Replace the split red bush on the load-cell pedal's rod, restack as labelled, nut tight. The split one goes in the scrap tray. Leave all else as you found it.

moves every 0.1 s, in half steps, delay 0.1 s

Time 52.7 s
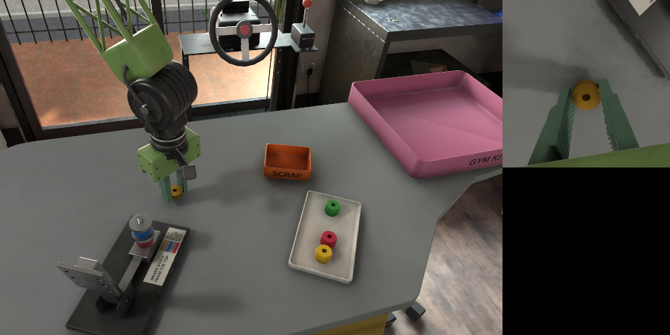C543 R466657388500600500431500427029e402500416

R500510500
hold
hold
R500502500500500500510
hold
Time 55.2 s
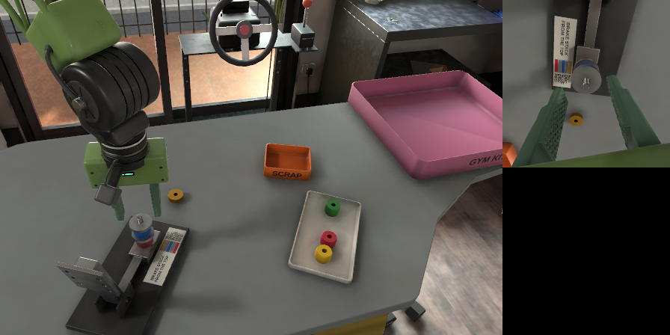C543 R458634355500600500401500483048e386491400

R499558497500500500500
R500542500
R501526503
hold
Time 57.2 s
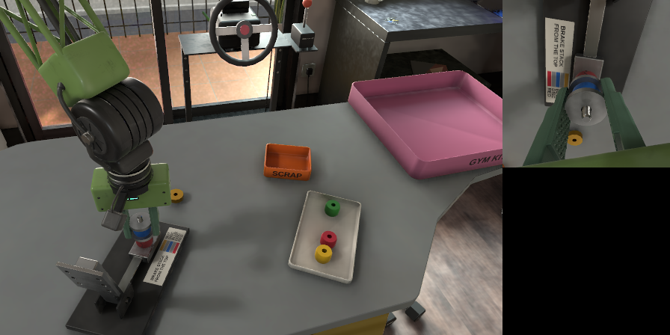C543 R458644354500600500401500483035e390497398

R500446500
R500440500
R506446505
R515460515
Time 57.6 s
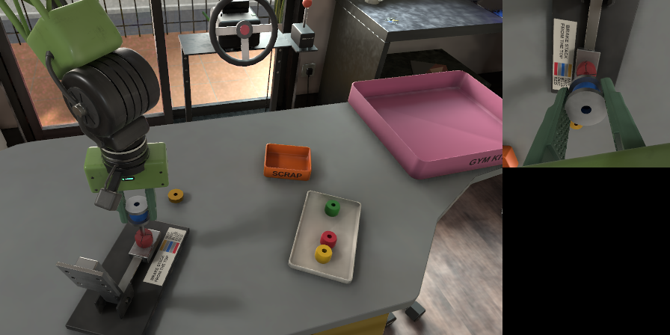C543 R458633354500600500401500483035e386491400

R532480532
R550506549
R562532558
R566548563
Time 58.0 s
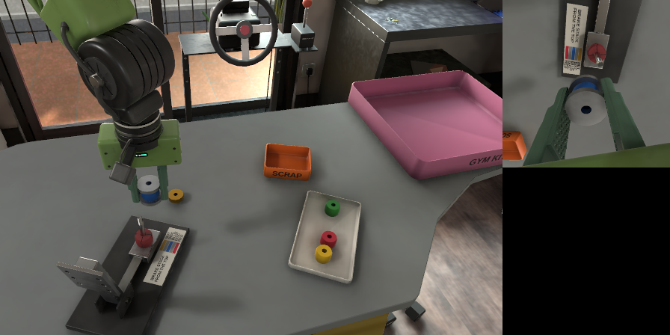C543 R464628361500600500401500483035e388490405

R562554563
R561562560
R557568554
R550574549
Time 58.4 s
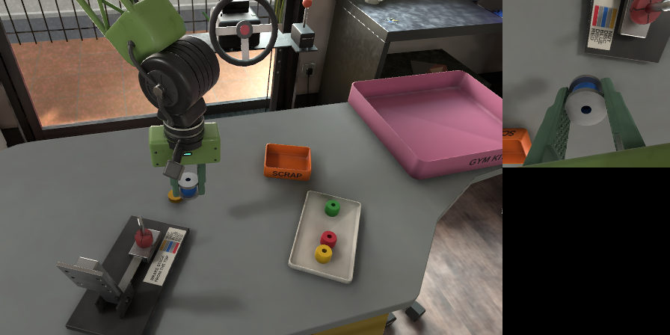C543 R478640375499600500401499483035e400500412

R539572540
R524564524
R510548511
R503530503
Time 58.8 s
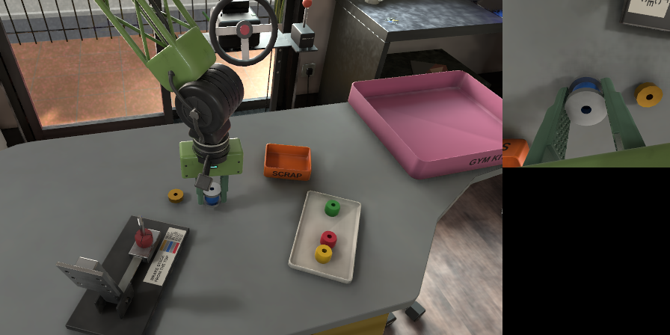C543 R486655383499600500401499483035e409511415

R500514500
hold
hold
R500502500500500500510
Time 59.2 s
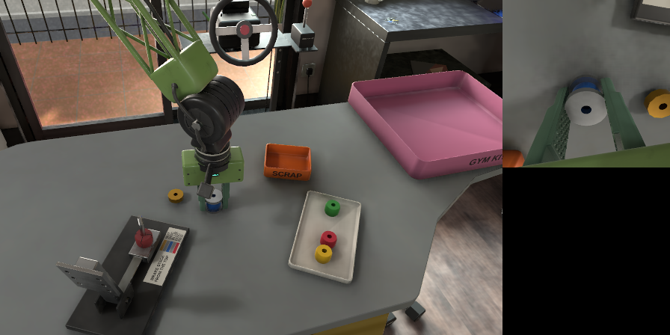C543 R487659384500600500401500483035e411514415

hold
hold
hold
R500500500
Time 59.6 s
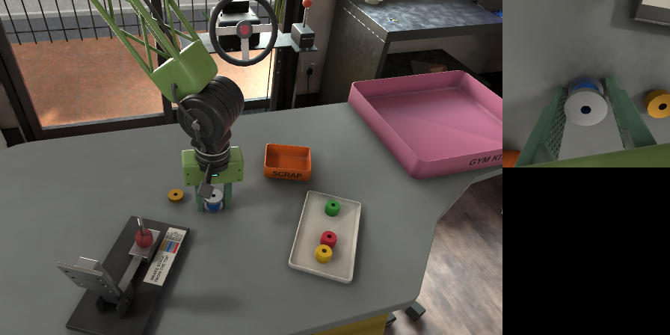C543 R486659384500600500401500483045e411514415

R500488500
R500472500
R500444500
R501422498
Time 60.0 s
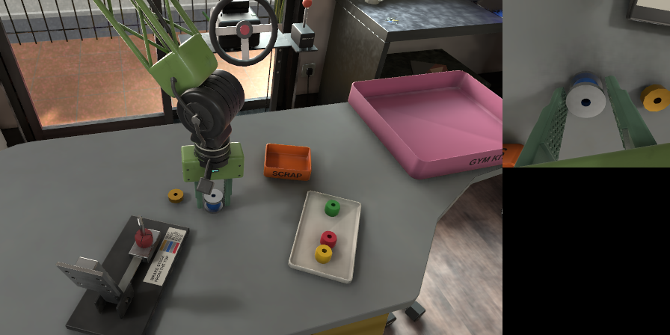C543 R486655384500600500401500483045e410512416

R498412499
R495416496498498499495
R484432482495490496500
R471448467493480492500
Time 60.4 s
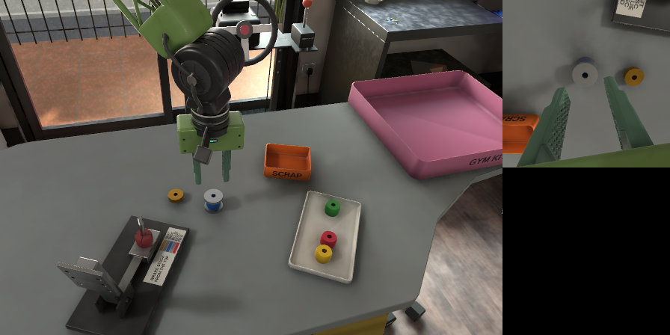C543 R486637383501600499402501482040e404501418

R461464456487474490500
R456476452483470490500
R455484449483470490500
R456490447483470490500
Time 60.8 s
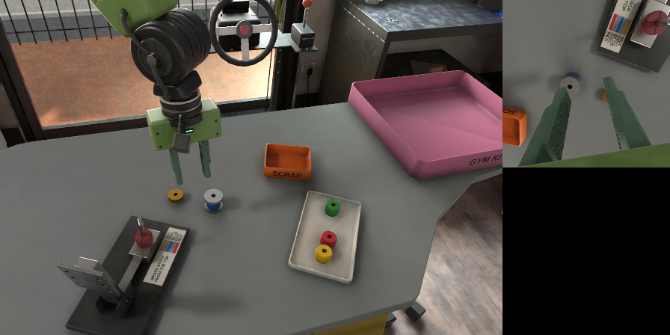C543 R477630373509599490408505462040e395490416

R455492449482470492500
R455496449481470494500
R455502449479470493500
R452508450481472494500
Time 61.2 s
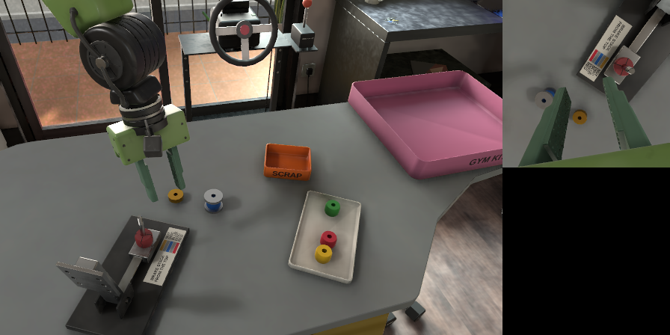C543 R468628361519596480419504441040e387484412

R458516457486480496500
R467526466492490499500
R482546481496496500500
R494564493
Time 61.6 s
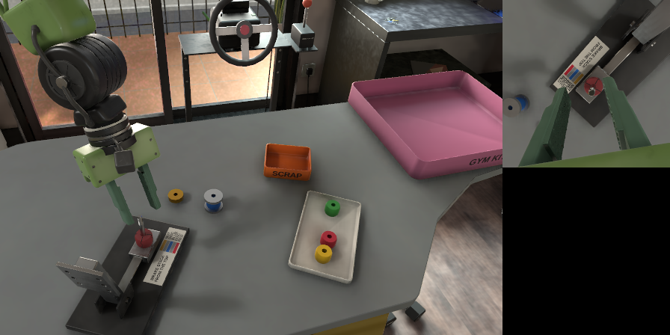C543 R460633353525593474427501431040e382482407

R501572498
R500566500
R497548501
R500528500
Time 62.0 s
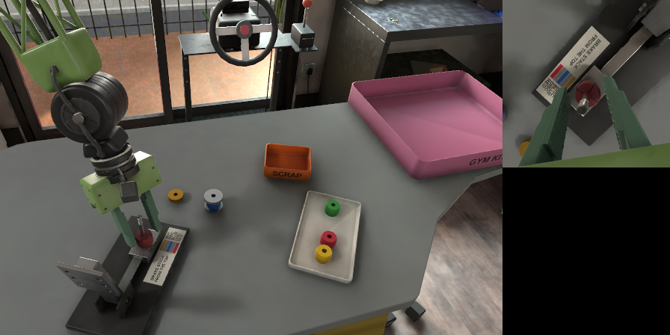C543 R459647353525593474428500431040e388491403

R500512500
hold
hold
hold
hold
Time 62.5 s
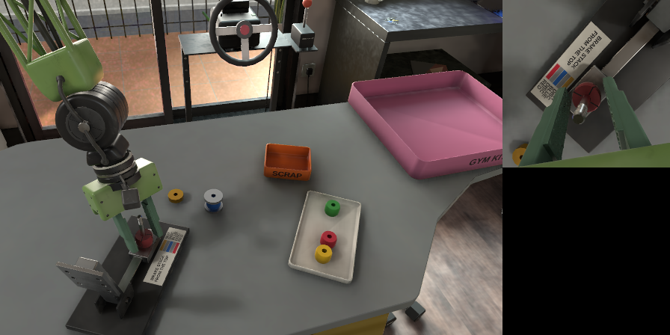C543 R460650353525593474427500431040e390494402

hold
hold
R500500500500500500460
hold
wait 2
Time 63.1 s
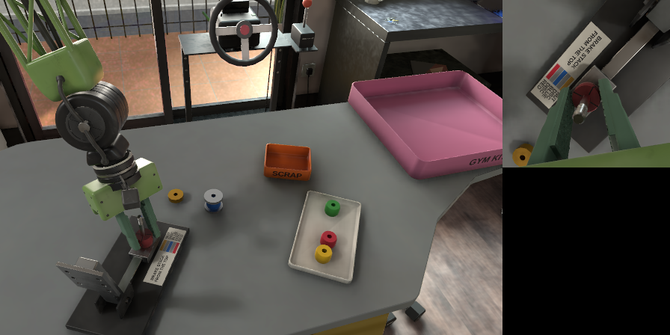C543 R460650353525593474427500431030e390494402

hold
hold
R500494500
R500482500
R500466500
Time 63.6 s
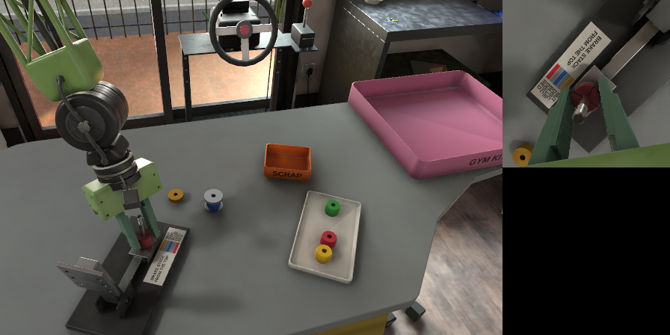C543 R460649353525593474427500431029e390493402

R500454500
R500448500
R500444500
R500444500
